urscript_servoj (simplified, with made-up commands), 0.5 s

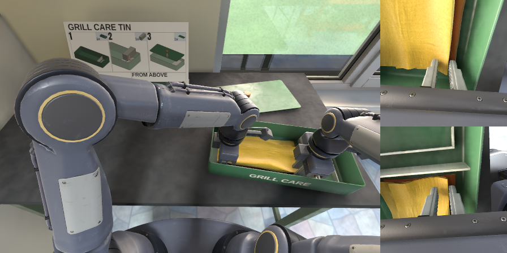R joints 22 -7 5 124 -22 59 -85, 289 -329 857, 0 0 -100, -98 17 0, 19. L joints -46 39 8 95 -19 63 145, 329 -109 857, 0 0 -100, -98 17 0, 19. Torso joints 370. Base. Head 0 52. Camera 47 -1 1377, 62 0 -78, 0 -100 0
right: servoj([0.3760, -0.1236, 0.0923, 2.1661, -0.3823, 1.0259, -1.4914])
right: rq_move(212)
left: servoj([-0.8074, 0.6883, 0.1478, 1.6632, -0.3387, 1.1042, 2.5310])
left: rq_move(212)
set_torso([0.370])
set_base([0.000, 0.000, 0.0000])
set_head([-0.0015, 0.8998])

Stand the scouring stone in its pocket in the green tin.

right: servoj([0.3754, -0.1226, 0.0928, 2.1642, -0.3821, 1.0279, -1.4909])
left: servoj([-0.8055, 0.6852, 0.1476, 1.6651, -0.3381, 1.1053, 2.5286])
set_base([0.000, 0.000, 0.0001])
